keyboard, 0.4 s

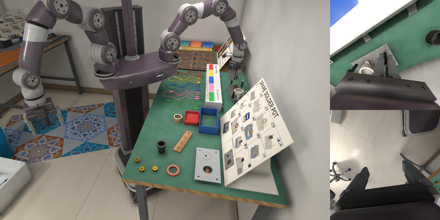R -478 542 629, 0 100 0, 87 0 50, 94. L 449 604 1201, -1 100 0, 77 1 64, 11. Base. Camera 1482, 0 58 81, 100 0 0

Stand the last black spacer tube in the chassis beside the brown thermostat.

L> f28 x2
